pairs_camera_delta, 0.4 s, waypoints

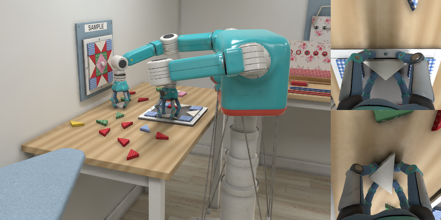R -225 -27 1776, 0 95 31, 68 23 -70, 44, tips 0 -30 122, 27 0 122, 0 27 122, -31 0 123. L 10 22 1582, -7 98 18, -91 1 -41, 61, tips 0 37 123, 37 0 123, 0 -38 123, -38 0 123. Base. Camera 535, 1 -95 -31

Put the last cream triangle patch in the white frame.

R: position x=+3 y=-20 z=-7 rotation rx=-0.1 ry=-0.4 rz=+0.1 grip=-15 thumb thumb_x=+0 thumb_y=+24 thumb_z=-11 index index_x=-28 index_y=-1 index_z=-14 middle middle_x=-1 middle_y=-28 middle_z=-14 ring ring_x=+34 ring_y=-1 ring_z=-18 | L: position x=-1 y=-4 z=-6 grip=+1 thumb thumb_x=+0 thumb_y=+1 thumb_z=+0 index index_x=+1 index_y=+0 index_z=+0 middle middle_x=+0 middle_y=+0 middle_z=+0 ring ring_x=-1 ring_y=+0 ring_z=+0 | base forward=+0 left=+0 turn_left=+0.0
